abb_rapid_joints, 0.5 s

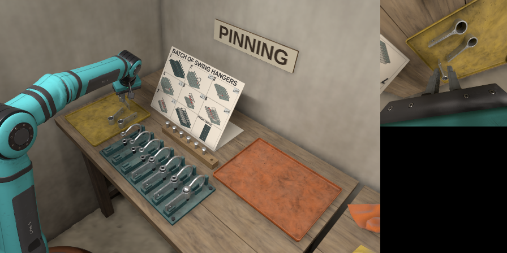R joints -33 10 96 20 64 -61, 639 462 99, 0 36 -93, -100 4 2, 20. Base. Camera 258 -609 900, 42 62 -66, 83 -56 0
MoveAbsJ [-33.4,10.2,95.6,19.7,63.6,-61.0], vmax, fine, tool0;
g_MoveTo 19.6;
Set_base [0.0,0.0,0.0];

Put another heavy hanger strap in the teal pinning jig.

MoveAbsJ [-36.8,15.8,92.2,20.0,59.6,-60.6], vmax, fine, tool0;
